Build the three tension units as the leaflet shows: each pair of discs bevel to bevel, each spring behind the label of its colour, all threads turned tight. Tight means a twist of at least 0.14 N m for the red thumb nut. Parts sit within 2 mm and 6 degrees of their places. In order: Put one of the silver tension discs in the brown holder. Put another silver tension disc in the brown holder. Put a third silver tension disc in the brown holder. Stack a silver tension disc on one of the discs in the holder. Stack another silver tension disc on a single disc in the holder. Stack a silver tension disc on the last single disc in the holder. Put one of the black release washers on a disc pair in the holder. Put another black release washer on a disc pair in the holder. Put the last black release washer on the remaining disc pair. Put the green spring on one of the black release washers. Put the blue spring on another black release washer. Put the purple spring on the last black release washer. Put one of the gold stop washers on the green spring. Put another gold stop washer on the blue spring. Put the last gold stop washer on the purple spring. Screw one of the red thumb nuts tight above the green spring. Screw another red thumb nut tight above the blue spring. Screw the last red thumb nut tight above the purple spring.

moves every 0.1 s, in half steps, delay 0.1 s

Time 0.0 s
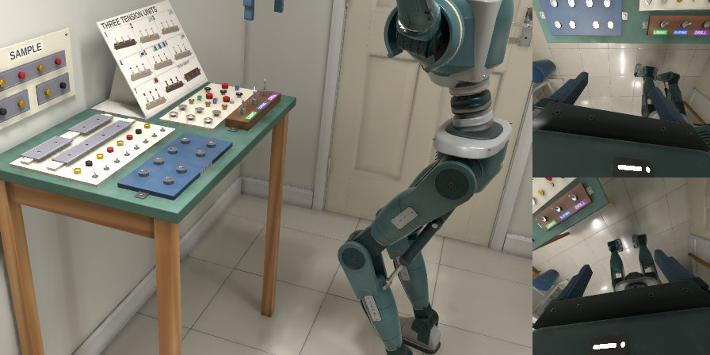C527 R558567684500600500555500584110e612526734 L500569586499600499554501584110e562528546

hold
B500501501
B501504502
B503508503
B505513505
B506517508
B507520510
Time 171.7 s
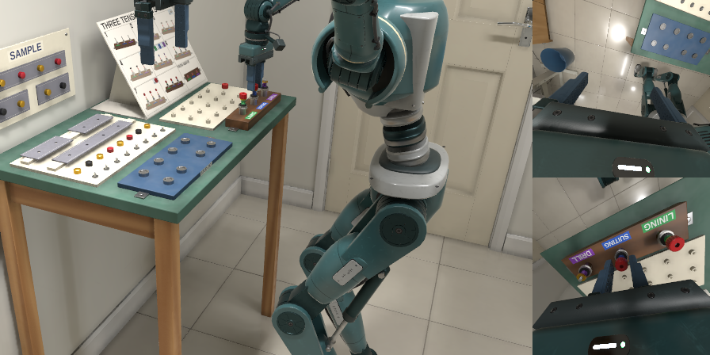C527 R496635654500600500457500410028e547559705 L459569496500600499531501595110e529528472

R500502500500390500500
R500500500500390500500e500502500
R500500500500388500500
R500498500500388500500
R500500500500388500500
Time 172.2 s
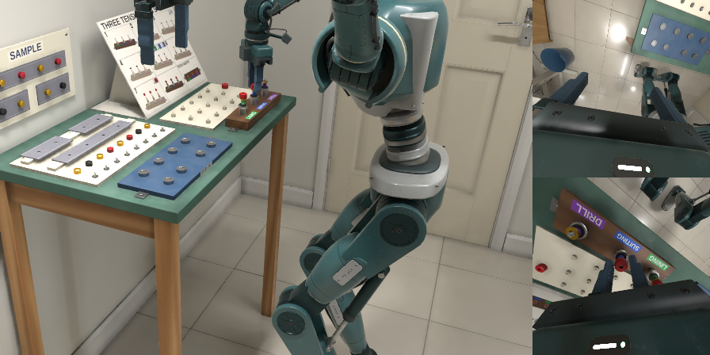C527 R496635654500600500554500416028e547560706 L459569496500600499531501595110e529528472

R500500500500388500500e500502500
R500500500500388500500
R500500500500390500500
R500500500500390500500
R500500500500388500500e496502498
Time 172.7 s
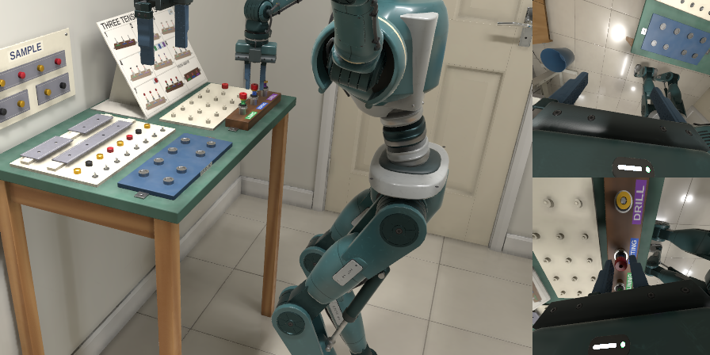C527 R496635654500600500600500501028e547562706 L459569496500600499531501595110e529528472

R500500500500388500500
R500500500500388500500
R500500500500388500500
R500500500500388500500e500500500
R500500500500390500500
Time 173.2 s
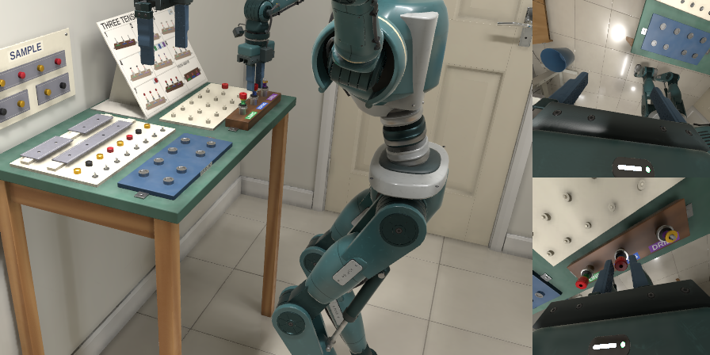C527 R496635654500600500542500591028e547564707 L459569496500600499531501595110e529528472

R500500500500388500500
R500500500500396500485
R500500500500432500500
R500500500500480500500
R500500500500540500500e500490498
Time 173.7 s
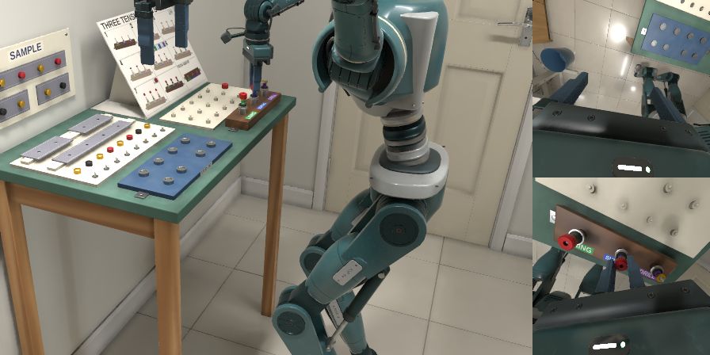C527 R496635654500600500466500594020e547565707 L459569496500600499531501595110e529528472

R500500500500588500500
R500500500500610500500
R500500500500614500500
R500500500500616500500e498492498
R500500500500616500500
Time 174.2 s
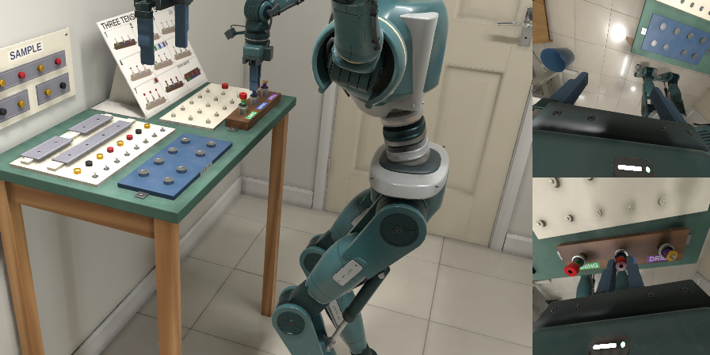C527 R496635654500600500535500594019e547564707 L459569496500600499531501595110e529528472

R500500500500614500500
R500500500500614500500e496494496
R500500500500614500500
R500500500500614500500
R502500500500616500500e500492498
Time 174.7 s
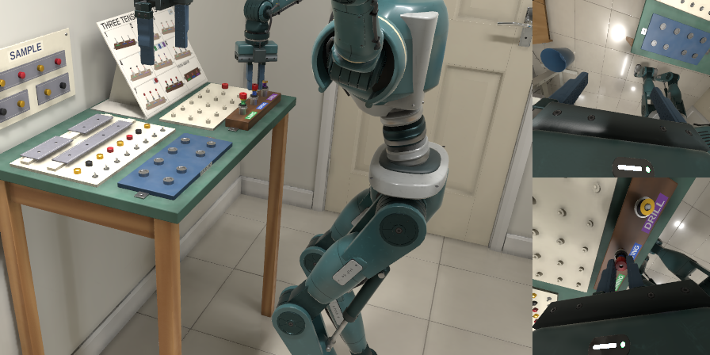C527 R496635654500600500599500517019e547562706 L459569496500600499531501595110e529528472

R502500500500616500500
R502500500500614500500
R502500500500614500500e500492498
R502500500500614500500
R502500500500616500500
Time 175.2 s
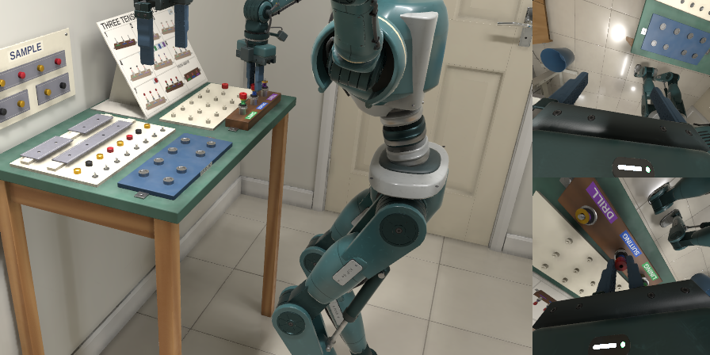C527 R496635654500600500564500423019e547561706 L459569496500600499531501595110e529528472

R502500500500616500500e500492498
R502500500500614500500
R502500500500614500500
R502500500500616500500e498490496
R502500500500616500500
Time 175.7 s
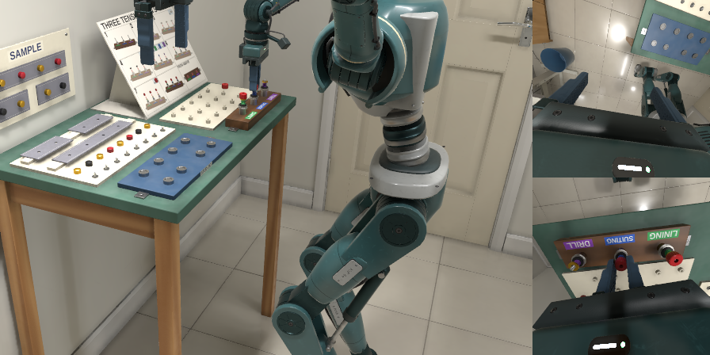C527 R496635654500600500467500406019e547559705 L459569496500600499531501595110e529528472

R500500500500614500500
R500500502500604500500
R500500502500590500500e498490496
R500500502500574498500
R502500500500560498500
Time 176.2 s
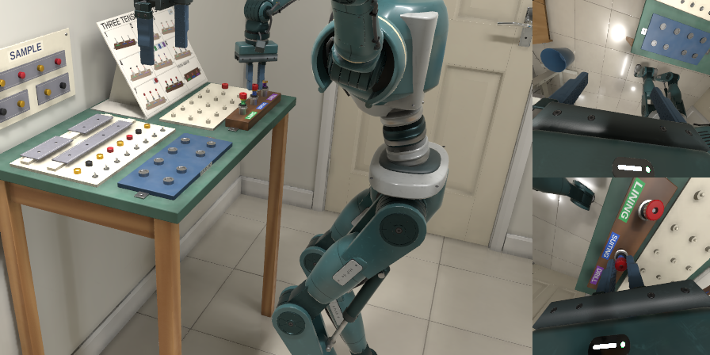C527 R496635654500600500404500472020e547557705 L459569496500600499531501595110e529528472

R502500500500542500500
R502500500500526500500
hold
R500500500500504500500
hold
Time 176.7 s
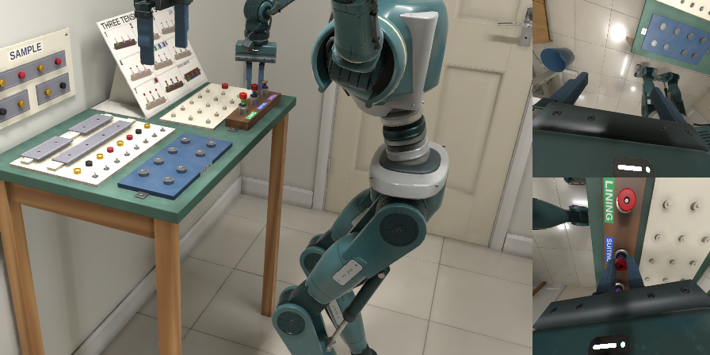C527 R496635654500600500400500505019e546556704 L459569496500600499531501595110e529528472

hold
R502500500500524500500
R502500500500544500500
R502500500500540500500
R502500500500526500500
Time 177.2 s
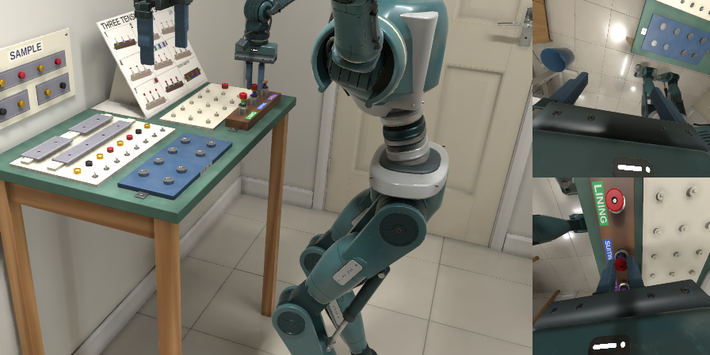C527 R496635654500600500403500524020e546556704 L459569496500600499531501595110e529528472

hold
hold
hold
R502500500500502498511
hold
hold
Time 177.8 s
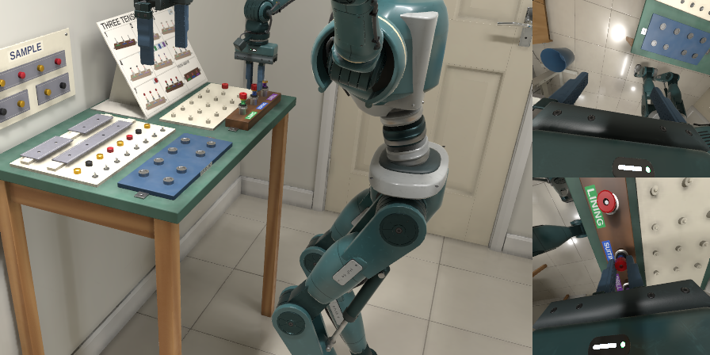C527 R496635654500600500405500532022e546556704 L459569496500600499531501595110e529528472

hold
R498496500500476502500e502492498
R498492500500434502500
R500484500500404500500
R500476502500394498500
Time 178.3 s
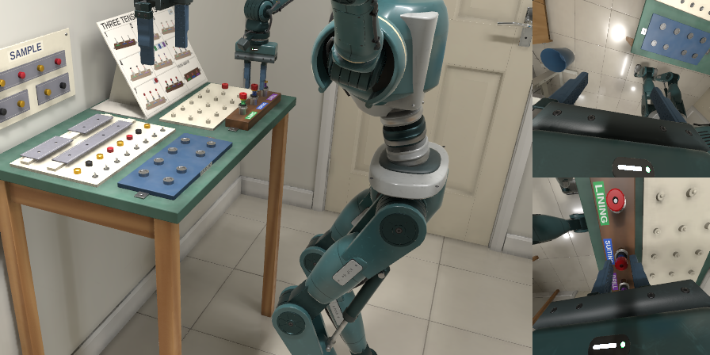C527 R496634654500600500401500511030e547555704 L459569496500600499531501595110e529528472

R493474513500394500500
R485478529500392500500e513502507
R479488542500392500500e515506510
R474498552500392500500e513512509
R472506555500392500500
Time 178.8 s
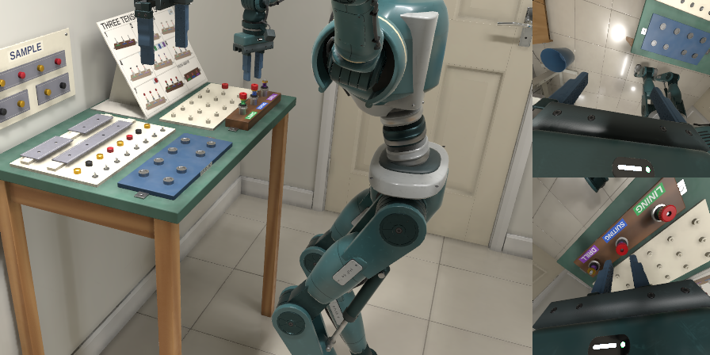C527 R493629661500600500442500419030e550558706 L459569496500600499531501595110e529528472

R472510555500392500500
R472514553500392502500
R472516553500392502500e502516504
R472516553502392502500e498512502
R472516553502392500500
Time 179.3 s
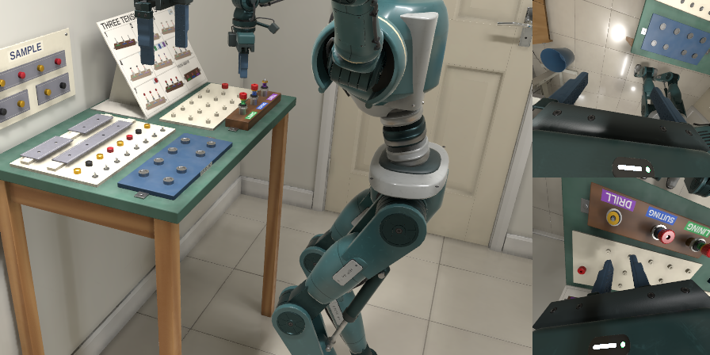C527 R486632674500600500526500403030e551562708 L459569496500600499531501595110e529528472

R474518554500392500500
R474518554500392500500
R474518554500392500500
R472516553502392500500e490512497
R472518551502392500500e487510495
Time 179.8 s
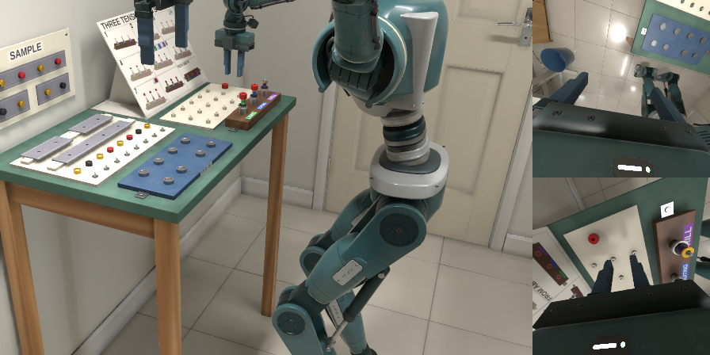C527 R479636688500600500594500467030e550567708 L459569496500600499531501595110e529528472

R475520548500392500500e485514494
R480522540500392500500e487514495
R485522531500392502500
R492520519500392500500
R495514508502392500500
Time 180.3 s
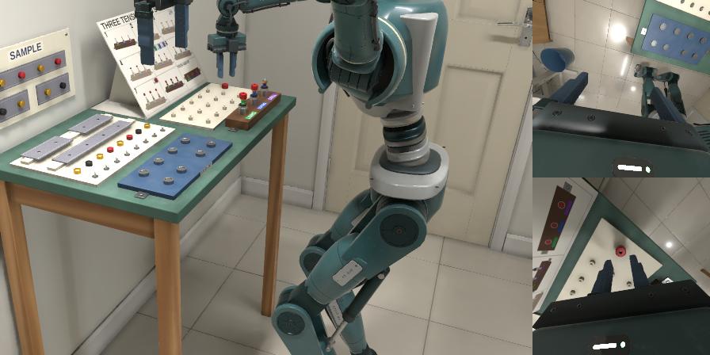C527 R473642700500600500580500560030e546571707 L459569496500600499531501595110e529528472

R498510502502414500500
R500504500500456500500
hold
hold
hold
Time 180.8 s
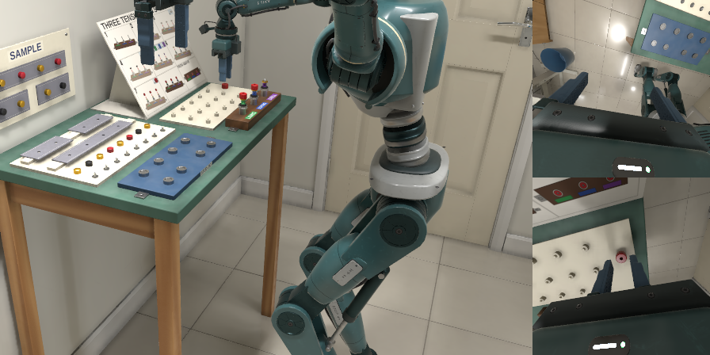C527 R473644701500600500533500594030e545573707 L459569496500600499531501595110e529528472

hold
R500514500
R500528500
R502532500
R500526500
R500516500
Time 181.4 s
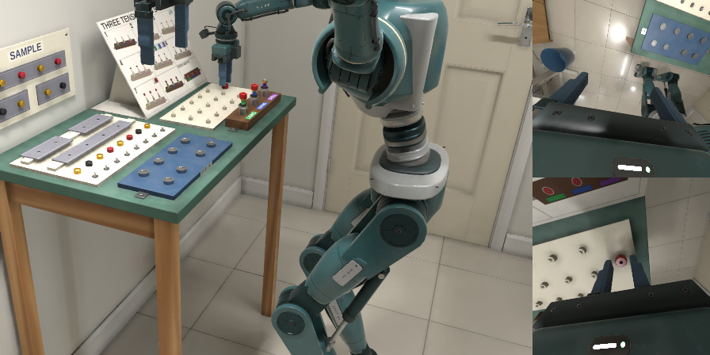C527 R473648701500600500534500594030e545575707 L459569496500600499531501595110e529528472

hold
hold
R500500500500500500483
hold
hold
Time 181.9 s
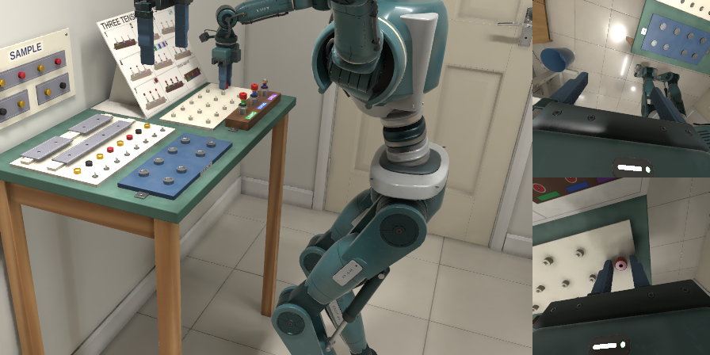C527 R473650701500600500534500594026e545576707 L459569496500600499531501595110e529528472

hold
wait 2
R500486500
R502468498
R513444487
R529430473e531460511
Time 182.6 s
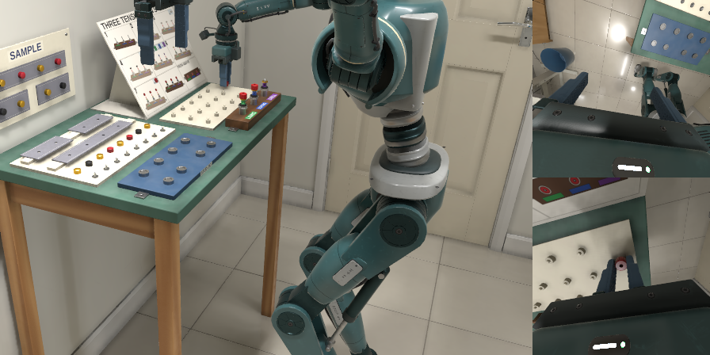C527 R473647701500600500534500594019e545575707 L459569496500600499531501595110e529528472

R551436455e544462517
R571454439
R580464432
R582468430
R580476432
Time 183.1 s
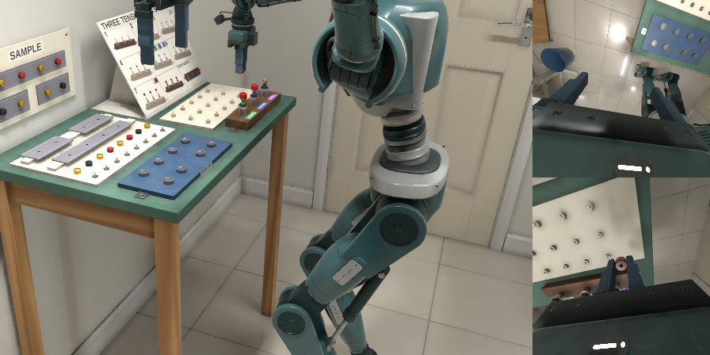C527 R487633688500600501534499594019e557567711 L459569496500600499531501595110e529528472

R573488436
R553502454
R531512473
R513512489
R502506496
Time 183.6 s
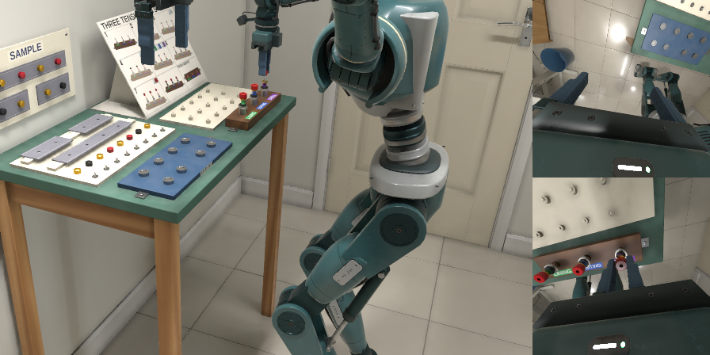C527 R503631675500600501534499594019e566568714 L459569496500600499531501595110e529528472

hold
hold
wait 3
R500502500
R500504500
R502508500
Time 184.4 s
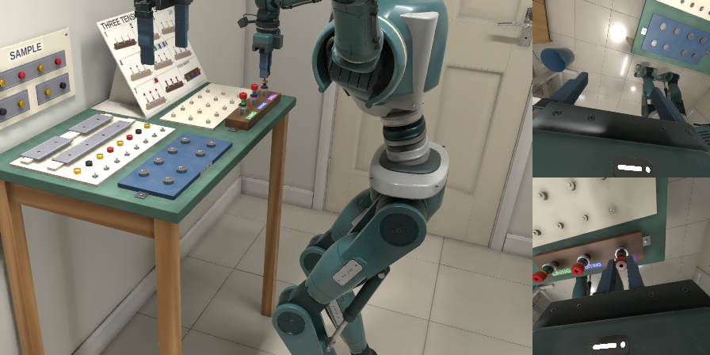C527 R503632674500600500534500594019e566568714 L459569496500600499531501595110e529528472

R502510500
R500510502
hold
R500502500
hold
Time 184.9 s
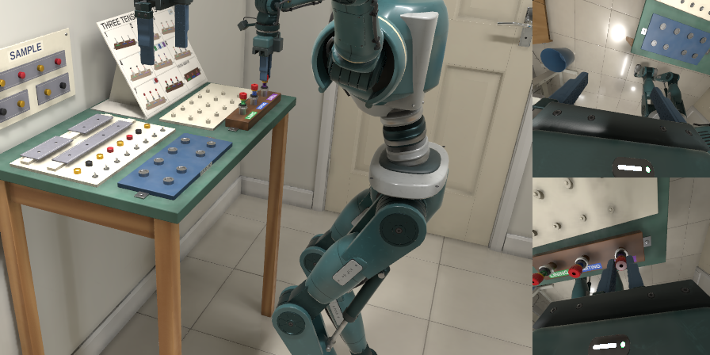C527 R503634674500600500534500594019e566569714 L459569496500600499531501595110e529528472

hold
R500502500500546502500e504494500
R500502500500592502500
R500502500500612500500
R500502500498612500500e502496500
R500502500498612500500
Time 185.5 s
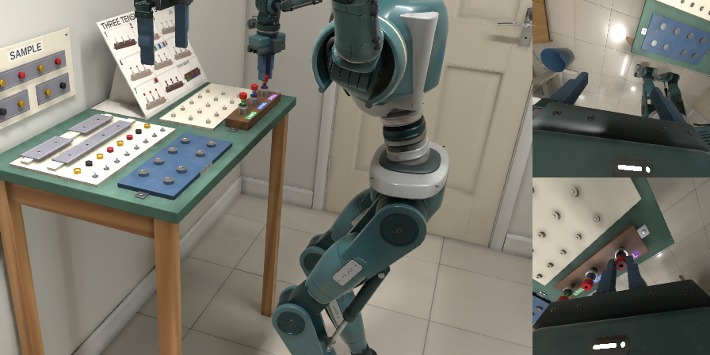C527 R503634674500600501576500565019e566568714 L459569496500600499531501595110e529528472

R500502500500614500500
R500502500500614500500
R500502500500614500500e500496500
R500502500500614500500
R500502500498612500500
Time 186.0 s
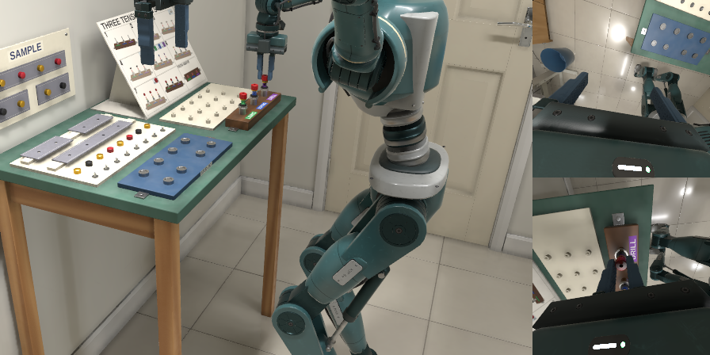C527 R503634674500600500595500468019e566567714 L459569496500600499531501595110e529528472

R500502500498612500500
R500502500500614500500e502494500
R500502500500614500500
R500502500500614500500
R500502500498614500500
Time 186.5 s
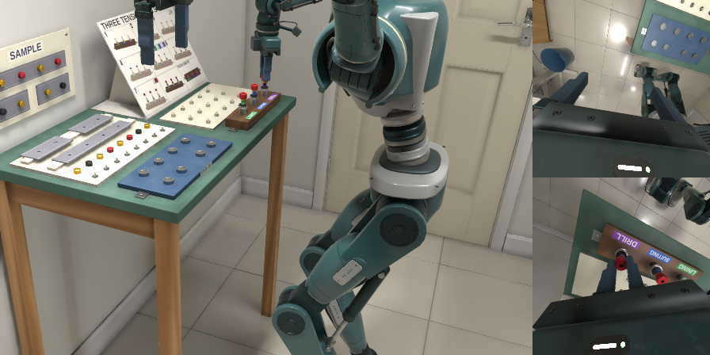C527 R503634674500600500522500402019e566567714 L459569496500600499531501595110e529528472

R500502500498612500500e502496500
R500502500500612500500
R500502500500614500500
R500502500498614500500
R500502500498614500500e498494498
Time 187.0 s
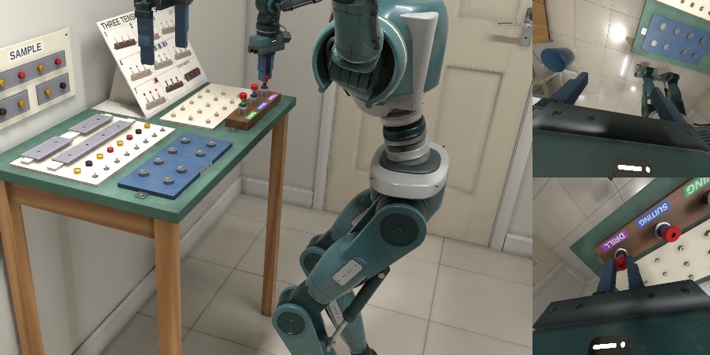C527 R503634674500600500427500431019e566566714 L459569496500600499531501595110e529528472

R500502500500614500500
R500502500500612500500
R500502500500612500500
R500502500500606500500e500496500
R500502500498568500500
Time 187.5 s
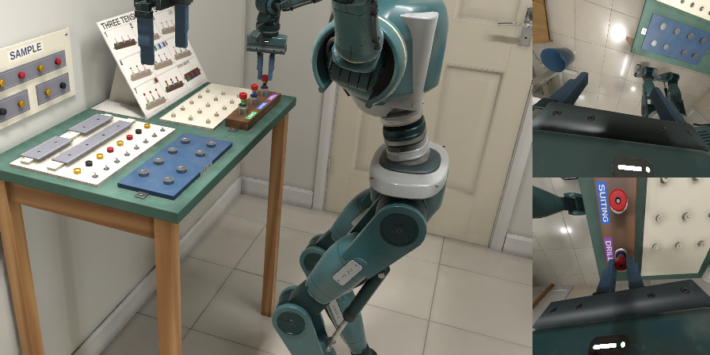C527 R503634674500600500404500527019e566566714 L459569496500600499531501595110e529528472

R500502500500526500500
hold
hold
R500502500500494500510
R500502500500482500509
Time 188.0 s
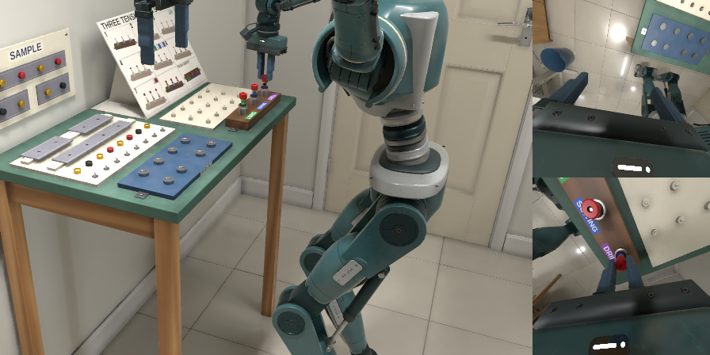C527 R503634674500600500416499554019e566565713 L459569496500600499531501595110e529528472

R500502500500444500500
R500500500500408500500
R500500500500390500500e500502500
R500498500500386500500
R500498500500384500500
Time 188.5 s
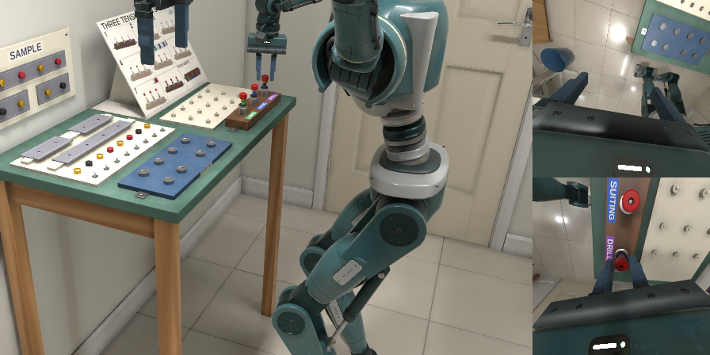C527 R503634674500600500401500489028e566566714 L459569496500600499531501595110e529528472

R500500500500384500500e500500500
R500500500500386500500
R500500500500386502500
R500500500500386502500e502500500
R500500500500386500500
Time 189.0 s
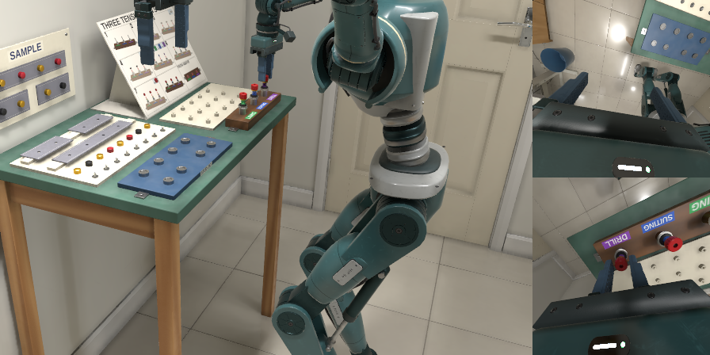C527 R504634674500600500459500409028e566567714 L459569496500600499531501595110e529528472

R498500500500386500500
R500502500500386500500
R500500500500384500500e500500500
R500500500500384500500
R500500500500386500500
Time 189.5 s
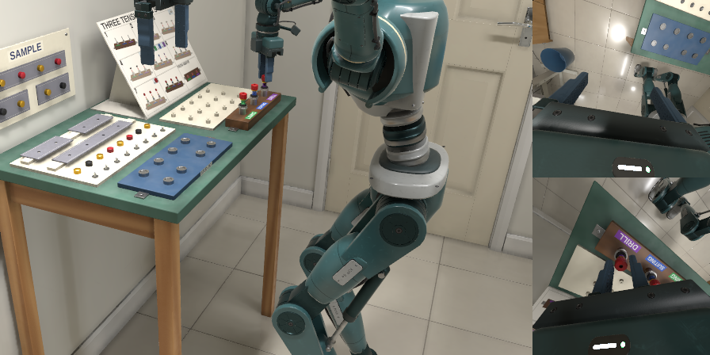C527 R503634674500600500559500419028e566567714 L459569496500600499531501595110e529528472

R500500500500386500500e504500502
R500500500500386502500
R500500500500384502500
R502500500500386500500e502498500
R500500500500386500500
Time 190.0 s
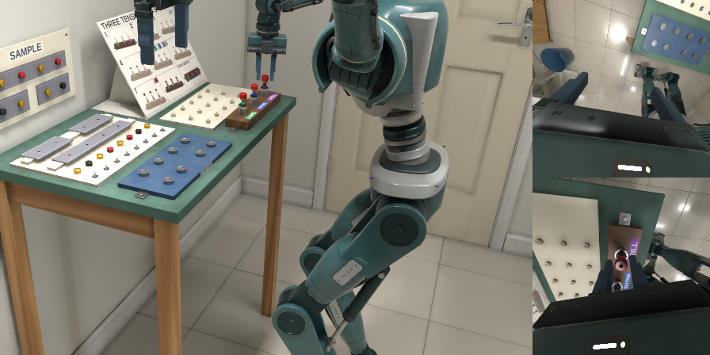C527 R503634674500600500600500510028e566568714 L459569496500600499531501595110e529528472

R498500500502384500500
R500500500502386500500
R500500500500386500500e500500500
R500500500500386500500
R500500500500384500500
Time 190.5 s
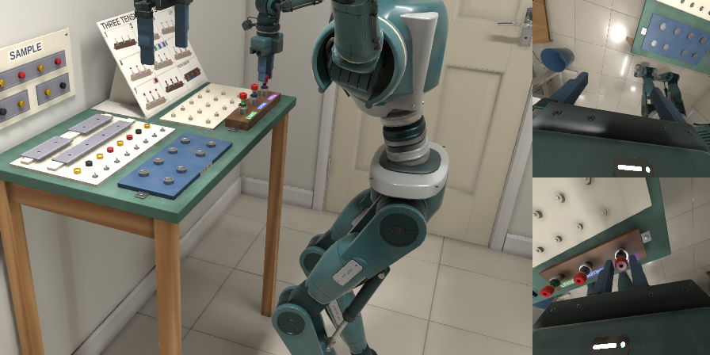C527 R503634674500600500542500591028e566568714 L459569496500600499531501595110e529528472

R500500500500392500485
R500500500500430500500e500496500
R500500500500480500500
R500500500500540500500
R500500500500588500500
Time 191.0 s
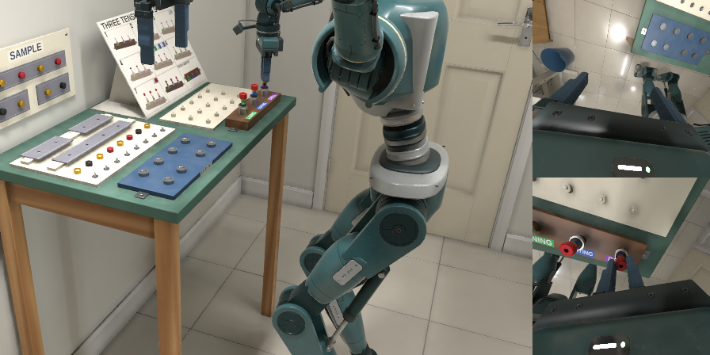C527 R503634674500600500486500599019e566568714 L459569496500600499531501595110e529528472

R500500500500612500500
R500500500500616500500e502494500
R500500500500614500500
R500500500500614500500
R500500500500616500500
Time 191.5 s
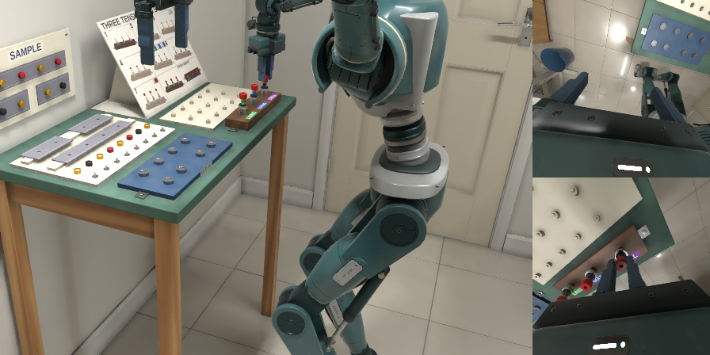C527 R503634674500600500575500566019e566568714 L459569496500600499531501595110e529528472

R500500500500616500500e500496500
R500500500498614500500
R500500500498614500500
R500500500500616500500e500496500
R500500500500616500500
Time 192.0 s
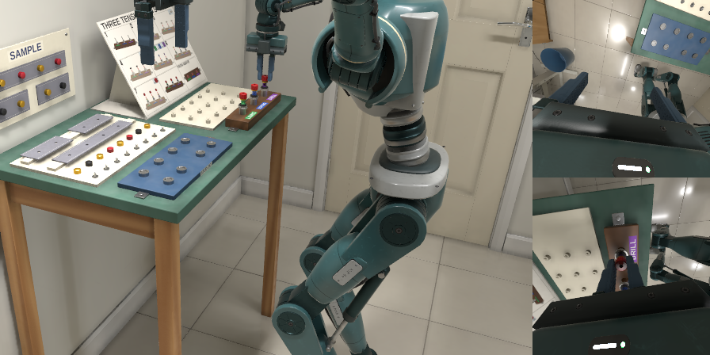C527 R503634674500600500595500468019e566568714 L459569496500600499531501595110e529528472

R500500500500614500500
R500500500500614500500e502494500
R500500500500614500500
R500500500500616500500
R500500500498616500500
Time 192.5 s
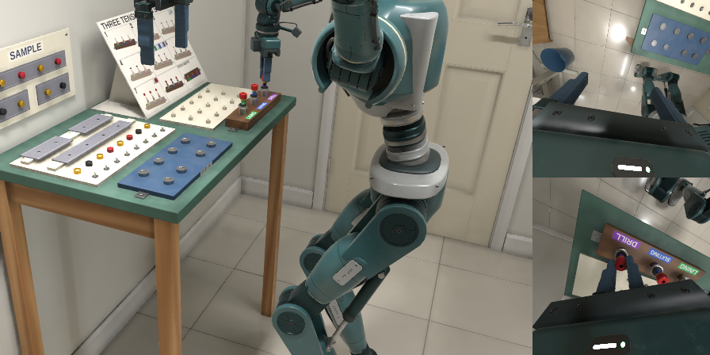C527 R503634674500600501509501400019e566567714 L459569496500600499531501595110e529528472

R500500500498614500500e502496500
R500500500500614500500
R500500500500616500500
R500500500500616500500
R500500500500616500500e502492500
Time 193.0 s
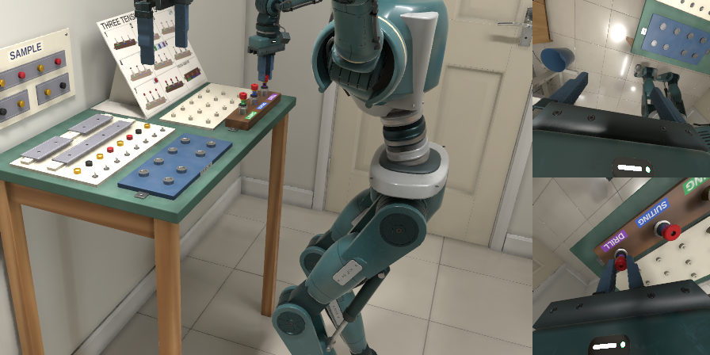C527 R503634674500600500425500434019e566567714 L459569496500600499531501595110e529528472

R500500500498614500500
R500500500498614500500
R500500500500614500500
R500500500500608500500e502494500
R500500500500570500500
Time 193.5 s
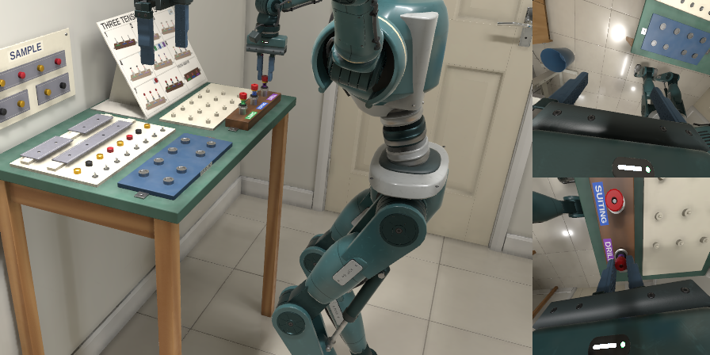C527 R503634674500600500405500531019e566566714 L459569496500600499531501595110e529528472

hold
R500500500500504500500
hold
R500500500500500500510
R500500500500494500509
R500500500500482500500
R500500500500446500500
